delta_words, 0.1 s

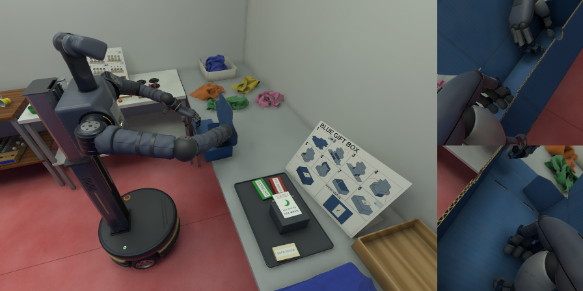R -16 850 944, 3 100 1, -24 0 97, 35, tips 16 20 124, 21 68 124, 4 71 124, -13 74 122, -27 77 109. L -173 806 1095, 20 98 -5, -96 21 20, 46, tips 15 -17 124, 21 -77 125, 4 -77 125, -12 -78 122, -27 -79 109. Base. Camera 867, -1 66 75, 100 2 0

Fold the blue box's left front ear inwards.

R left 2 down 13 away 1 tipaway 1t499503500i500504501m500502501r500500500l500500500 L right 2 down 3 away 2 tipaway 0 open 1t500500500i501500500m500500500r500500500l500499500 B500500500
